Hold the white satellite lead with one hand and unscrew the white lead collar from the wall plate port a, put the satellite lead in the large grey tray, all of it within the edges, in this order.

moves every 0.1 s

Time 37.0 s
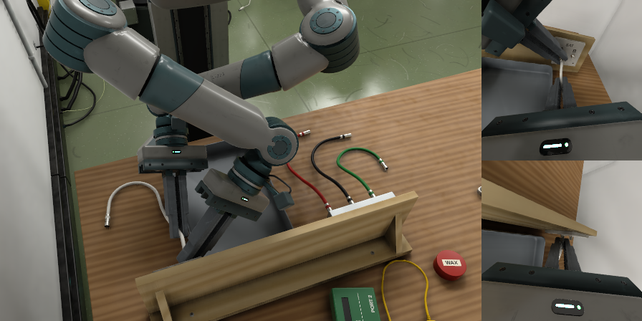C551 R476672334440559447440422481011e442587389 L471677350510549414411465470006e542613421

R498498501492499522500
hold
hold
R501499502500500499500
R502499502504500490500
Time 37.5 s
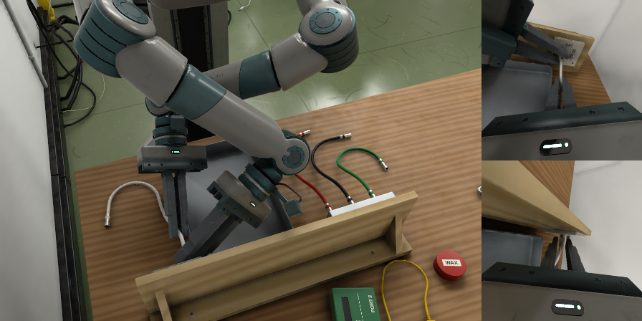C551 R475671334433548444451414484021e452592392 L471677350510549414411465470006e542613421

R503499502508500479500
R503498501513500465500
R503499502517499453500
R503499501519500445500
R503498501520500441500
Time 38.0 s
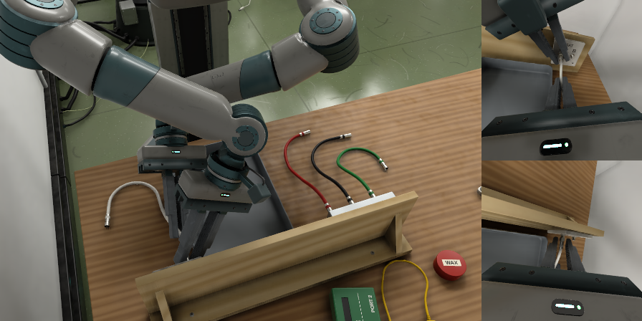C551 R476672335468584457416454471021e426584386 L471677350510549414411465470006e542613421

R503497500520500440500
R503496500520499439500
R503496500520499439500
R503495500520500439500
R503495499519500442500
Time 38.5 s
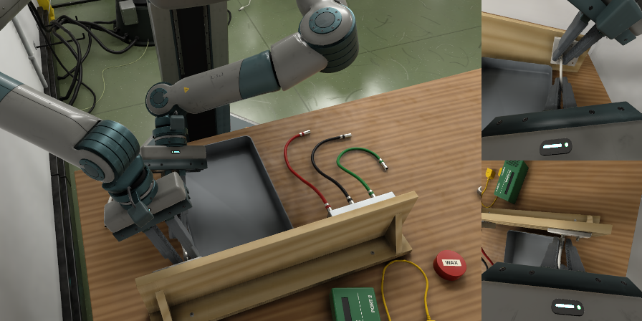C551 R478672336543589484412537469021e381596391 L471677350510549414411466470006e542613421

R502496499518501444500
R502496500516501450500
R503497501513502456487
R502498501509501468500
R502499501505501481500
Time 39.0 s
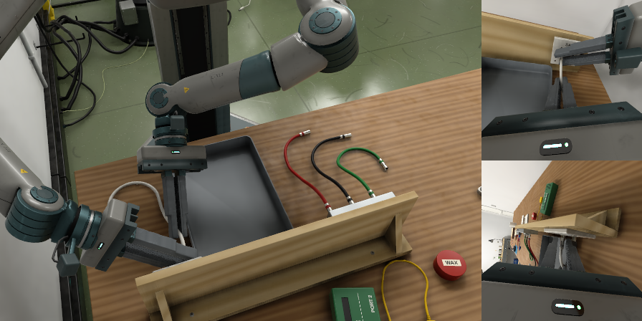C551 R479671336584554497446582481021e366623402 L471677350510549414411465470006e542613421

R501499501
hold
hold
hold
hold
R500499501497500508496
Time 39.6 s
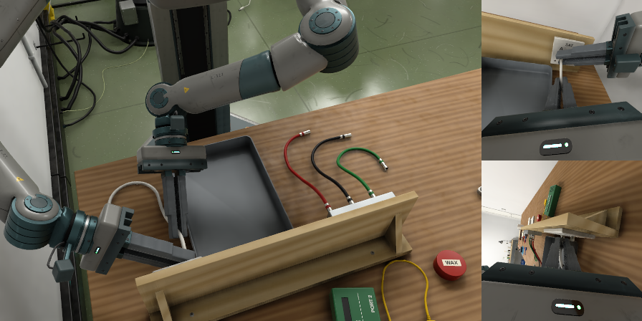C551 R478672335588547497453587483011e366627403 L471677350510549414411465470006e542613421

R498499500494500518500
R497500500490500531500
R496499499486500540500
R496499499484500545500
R496499499483499548500
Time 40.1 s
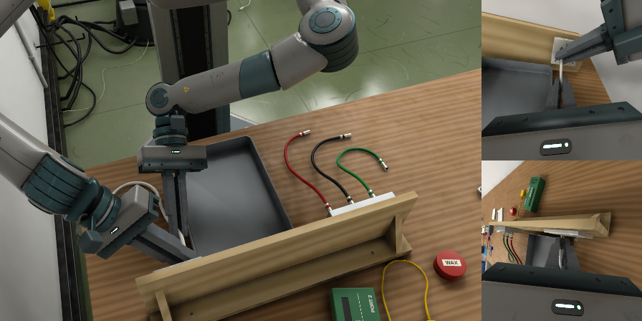C551 R478672335562578488422557474011e371607396 L471677350510549414411465470006e542613421

R497498499482499549500
R497498500482499549500
R497497500482500549500
R497497500482500549500
R497496501482500550500
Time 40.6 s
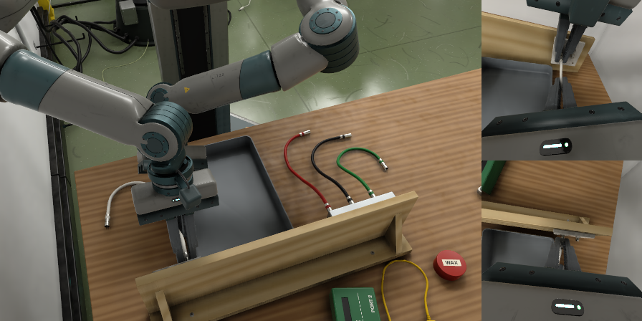C551 R477672335500594467406489468011e400586387 L471677350510549414411465470006e542613421

R498496501482500550500
R498496501483500550500
R498496501483500549500
R497496501485500543500
R497497501488500535510
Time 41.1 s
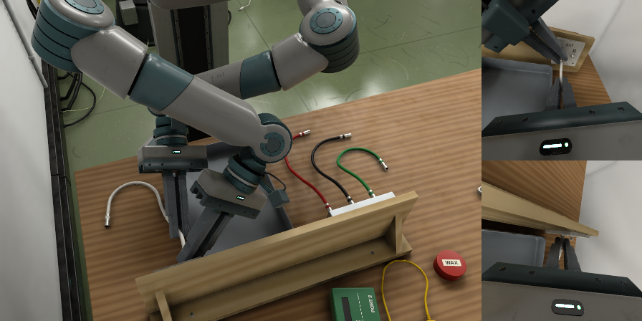C551 R476672334443563448436426479011e442588389 L471677350510549414411465470006e542613421

R498498501492500522500
hold
hold
R501499502501499500500
R502499502504499491500
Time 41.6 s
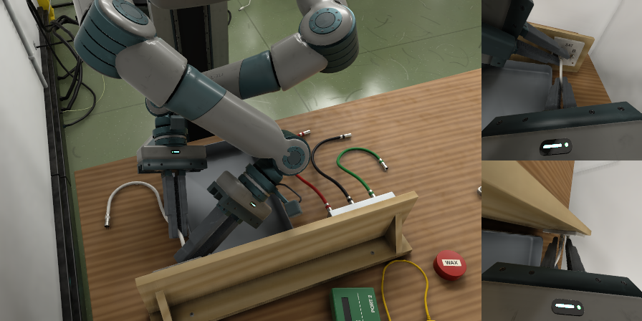C551 R475671334432548444452414485021e452593392 L471677350510549414411465470006e542613421

R503498502508499479500
R503498502512500464500
R503499502516500453500
R503499502519500445500
R503498501521500441500
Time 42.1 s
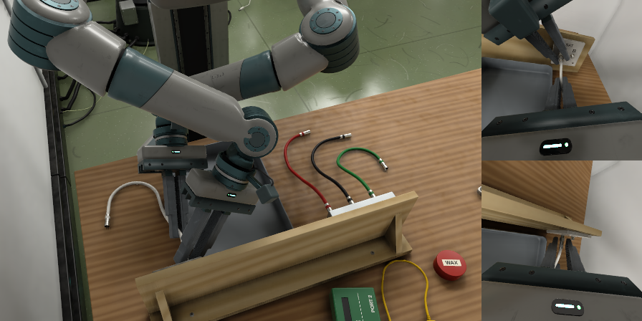C551 R476672335462580454420446473021e426584386 L471677350510549414411465470006e542613421

R503497500521500440500
R503496500521500439500
R504496500520499439500
R503495499520500439500
R503495499519500441500
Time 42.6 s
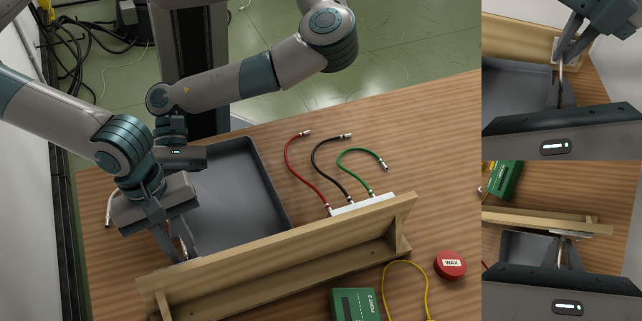C551 R477672336536592481410529468021e381596391 L471677350510549414411466470006e542613421

R502495499518501444500
R502496500515501450500
R503497501513502456487
R502498501509502468500
hold
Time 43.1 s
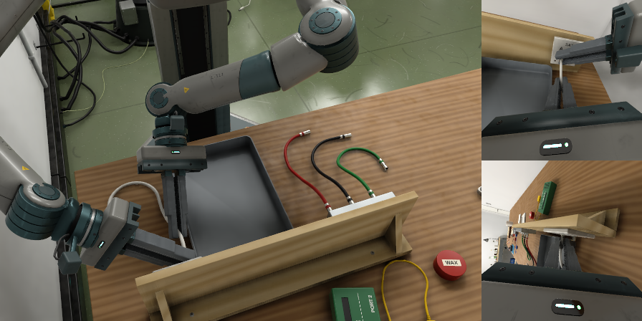C551 R478672336585553497447583481012e366623402 L470677350510550414411466470006e542613421

R502498501502501492500
R501499501500501498496
R501499501500500499500
hold
hold
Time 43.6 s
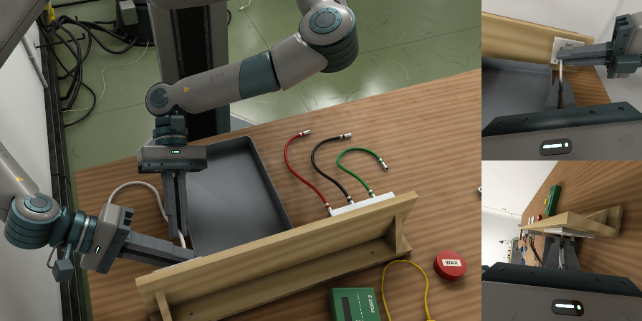C551 R478672336588547497453587483011e366627404 L471677350510549414411465470006e542613421

hold
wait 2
R500499500497500509500
R499499499494500519500
R498500499489500532500e510443478
R497499498486500540500
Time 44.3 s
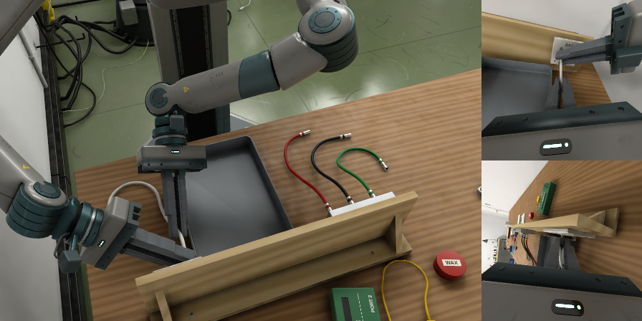C551 R478672336579561495439577479011e367618400 L471677350510549414411466470006e542613421

R497499498483500545500
R497499498482500547500
R497498498482500548500
R497498499482500549500e577448477
R497497499482499549500
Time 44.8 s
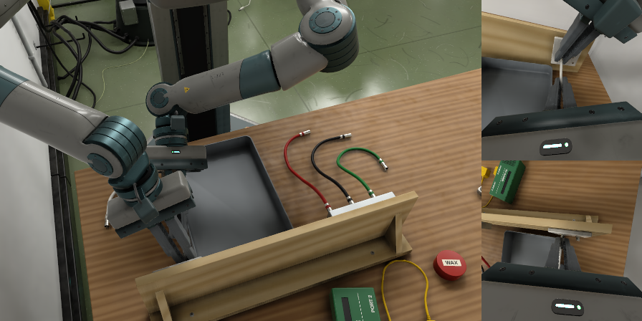C551 R477672335526594476407518469011e386592389 L471677350510549414411465470006e542613421

R498497499482499549500
R498496500482499550500
R498496500482500550500
R498496500482500550500
R498496500483500549500
